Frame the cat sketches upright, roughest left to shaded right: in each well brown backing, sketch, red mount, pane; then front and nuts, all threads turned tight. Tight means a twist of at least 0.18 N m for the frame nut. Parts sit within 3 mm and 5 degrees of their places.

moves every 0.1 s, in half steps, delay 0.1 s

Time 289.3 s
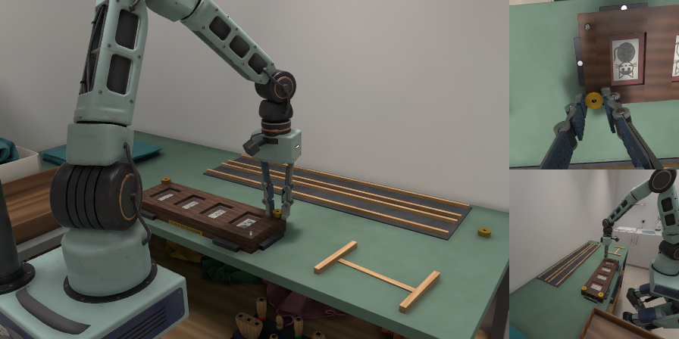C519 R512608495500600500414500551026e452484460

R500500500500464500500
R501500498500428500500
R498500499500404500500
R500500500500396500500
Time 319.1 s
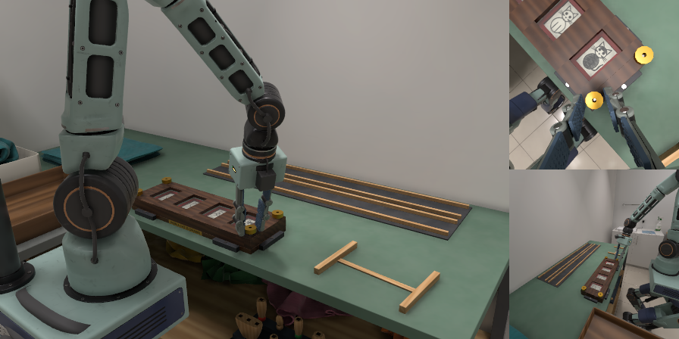C519 R496606475488595528591500541033e453475425

R500500500498500499500
R499500502489500495500
R498498506480500491500
R498500506476500490500
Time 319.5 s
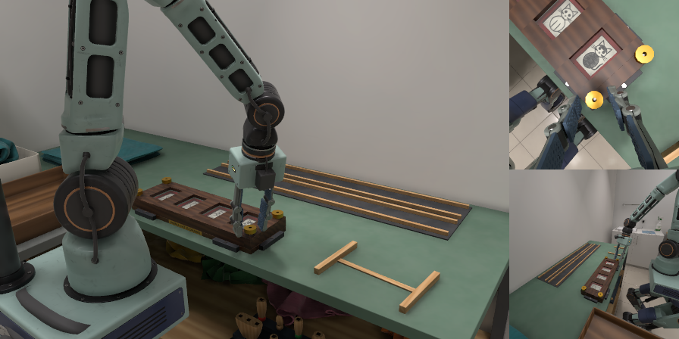C519 R496606474488596527591500541044e452475426

R498502504477500488500
R498502504477500488500
R499502502476500490500
R500502500485500494500
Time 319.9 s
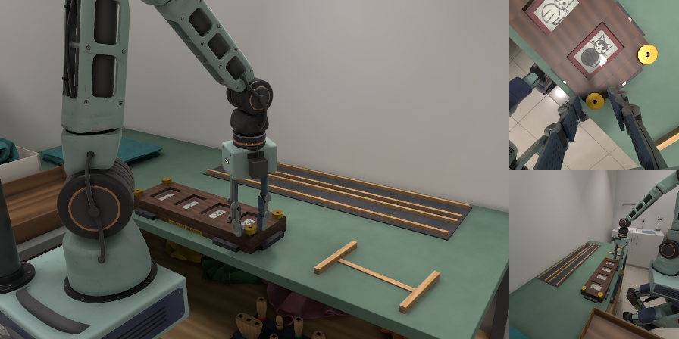C519 R495606475497600507591500541044e452475428

hold
hold
hold
R502500501500502500477
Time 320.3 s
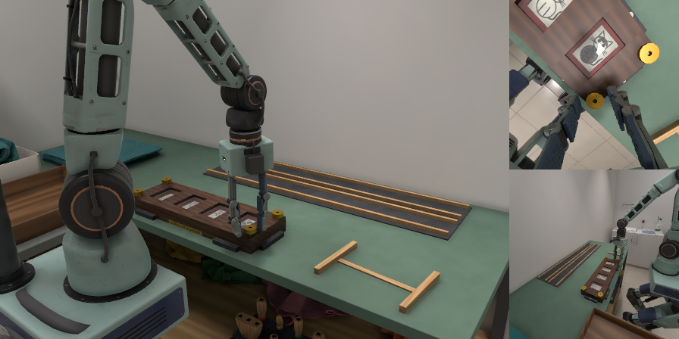C519 R496607475500600500591500541044e453475429

R503498499500504500500
R501498498500514500500
R500500500500534500500
R500502500500564500500
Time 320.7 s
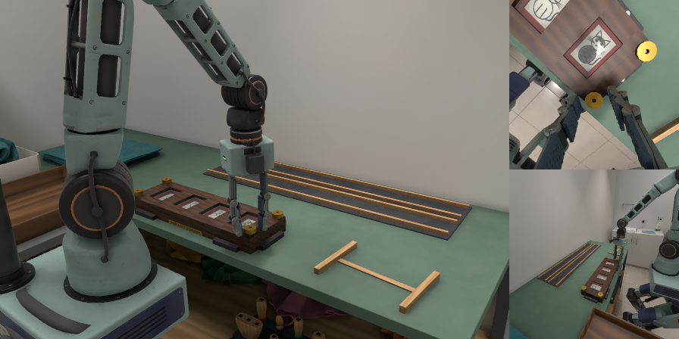C519 R496606475500600500593500536044e453475429

R500500500500590500500
R500500500502600501500
R500500500502602501500
R500500500499602502500
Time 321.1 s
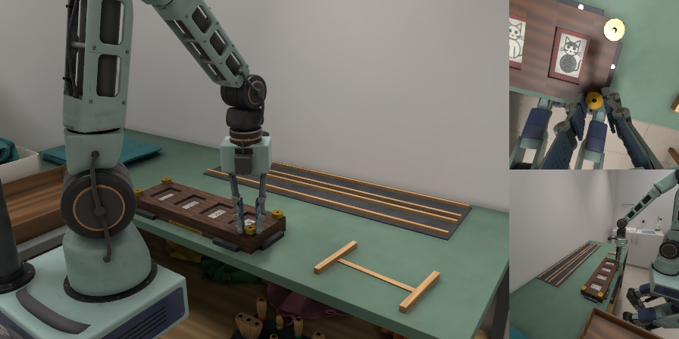C519 R496606475500600500597500477026e452475429

R498500499499602502500
R498500499502602501493
R498500499502604501504
R498500499500602500500
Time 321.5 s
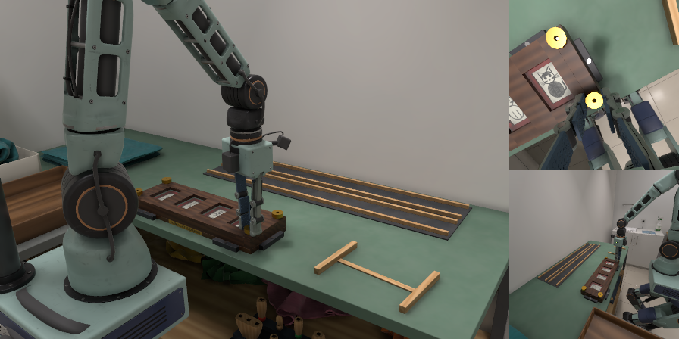C519 R496606475500600500552500415026e452475430

R499500502500604500500
R502500501502602501500
R502500501502604501504
R502500501502604501500
